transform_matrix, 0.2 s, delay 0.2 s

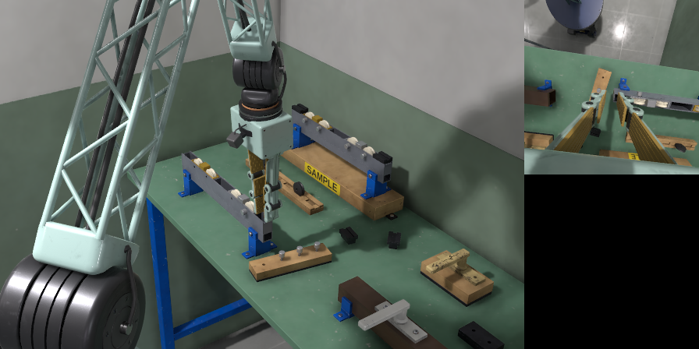R 660 262 153, 6 -1 -100, 22 97 1, 29. Base. Camera -284 -630 991, 62 60 -50, 69 -72 0
matrix: -0.973 0.222 0.059 0.660 0.222 0.975 -0.006 0.262 -0.059 0.007 -0.998 0.153; gripper: 0.029
base: 0.000 0.000 0.000

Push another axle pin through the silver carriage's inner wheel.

matrix: -0.975 0.220 0.009 0.664 0.220 0.975 -0.004 0.218 -0.010 -0.002 -1.000 0.109
